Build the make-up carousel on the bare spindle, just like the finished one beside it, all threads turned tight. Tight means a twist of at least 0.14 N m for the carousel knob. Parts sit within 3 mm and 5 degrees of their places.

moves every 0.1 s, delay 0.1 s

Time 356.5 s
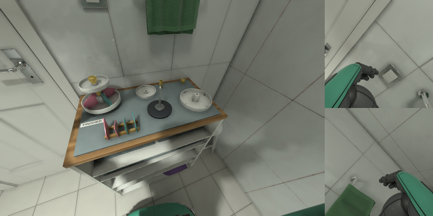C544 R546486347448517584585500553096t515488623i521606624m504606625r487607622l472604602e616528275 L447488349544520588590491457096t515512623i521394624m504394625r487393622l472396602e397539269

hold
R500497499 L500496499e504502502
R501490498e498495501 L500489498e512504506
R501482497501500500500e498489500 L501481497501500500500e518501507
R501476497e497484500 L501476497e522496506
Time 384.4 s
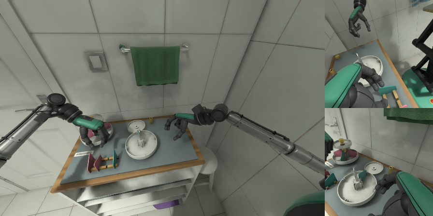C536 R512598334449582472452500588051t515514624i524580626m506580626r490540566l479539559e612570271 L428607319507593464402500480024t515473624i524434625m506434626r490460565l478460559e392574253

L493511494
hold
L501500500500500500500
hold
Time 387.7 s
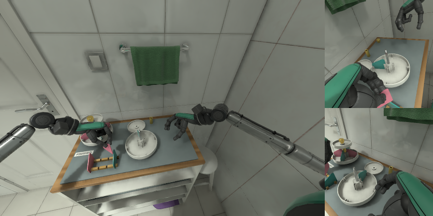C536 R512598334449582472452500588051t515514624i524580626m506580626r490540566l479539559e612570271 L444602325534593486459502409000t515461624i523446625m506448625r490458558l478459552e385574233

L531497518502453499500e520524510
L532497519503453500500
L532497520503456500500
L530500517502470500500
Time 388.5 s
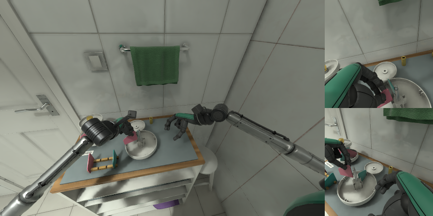C536 R512598334449582472452500588051t515514624i524580626m506580626r490540566l479539559e612570271 L465602338533592520541505409000t515461624i523446625m506448625r490458558l478459552e404591247

hold
hold
L500502500499502502500
L500504501499504504500
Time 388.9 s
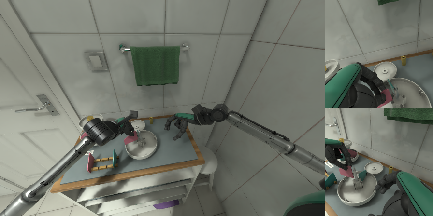C536 R512598334449582472452500588051t515514624i524580626m506580626r490540566l479539559e612570271 L465602338532593520541505409000t515461624i523446625m506448625r490458558l478459552e404590247

L500505501499504503500
L501505500
L500506499
L500508499
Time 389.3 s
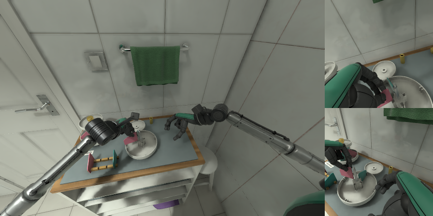C536 R512598334449582472452500588051t515514624i524580626m506580626r490540566l479539559e612570271 L465605338530594517537505407000t515461624i523446625m506448625r490458558l478459552e404590247

L500509500
L500509500
L500505500
hold
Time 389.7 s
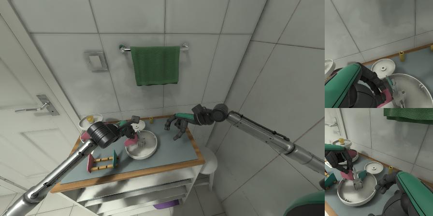C536 R512598334449582472452500588051t515514624i524580626m506580626r490540566l479539559e612570271 L465608338530594517537505407000t515461624i523446625m506448625r490458558l478459552e404591246

hold
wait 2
Lt499493498i500502500r500499499
L501499500
hold
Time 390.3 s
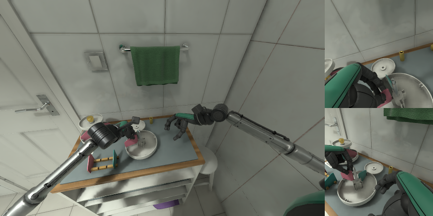C536 R512598334449582472452500588051t515514624i524580626m506580626r490540566l479539559e612570271 L465608338530594517537505407000t515461624i524445625m506448625r490458557l478459552e404591246

hold
hold
L500501500501500500500
L501503500502501499500
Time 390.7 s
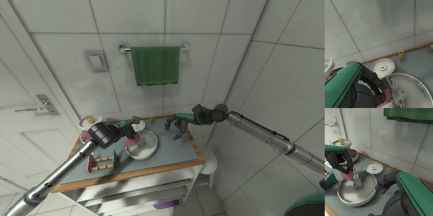C536 R512598334449582472452500588051t515514624i524580626m506580626r490540566l479539559e612570271 L465608338530594518537506407000t515461624i524446626m506448625r490458557l478459552e404591246

L501505500
L500506500
L500507500
L500509500
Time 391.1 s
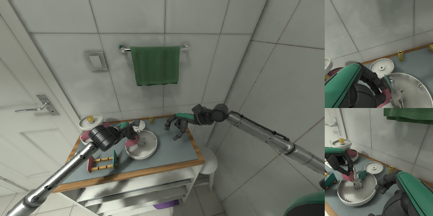C536 R512598334449582472452500588051t515514624i524580626m506580626r490540566l479539559e612570271 L465611338531593519536507407000t515461624i524446626m506448625r490458557l478459552e404592245

L500510500
L500510499
L499508499
L499506500
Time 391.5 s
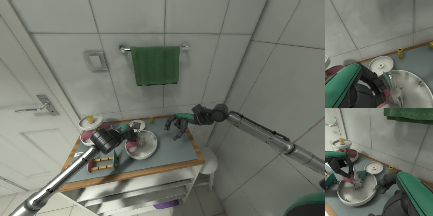C536 R512598334449582472452500588051t515514624i524580626m506580626r490540566l479539559e612570271 L465615338531593519536507407000t515461624i524446626m506448625r490458557l478459552e404592243

hold
hold
hold
L500502503500510500500
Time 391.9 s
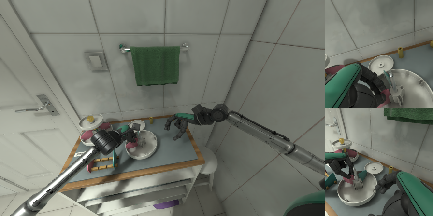C536 R512598334449582472452500588051t515514624i524580626m506580626r490540566l479539559e612570271 L465615338531593519536507407000t515461624i524446626m506448625r490458557l478459552e404593243

L499502507499521500500e483484504
L498502512499532500500
L499502515499540500500
L502502517500545500500
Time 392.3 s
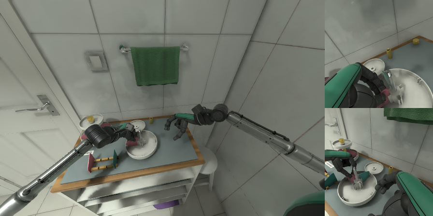C536 R512598334449582472452500588051t515514624i524580626m506580626r490540566l479539559e612570272 L465615342535594504496506400000t515461624i524446626m506448625r490458557l478459552e397585247

L505501518500548500500i499503499
L508501518500550499500
L511501516500552499500
L514500513501550499500
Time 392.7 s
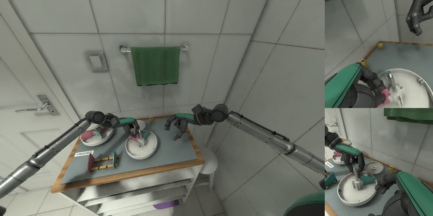C536 R512598334449582472452500588051t515514624i524580626m506580626r490540566l479539559e612570271 L467616347530593480434505425000t515461624i523446625m506448625r490458557l478459552e403578263

L515500510501546499500
L514500507500538499500
L512500504500530500500
L507500501500518500500
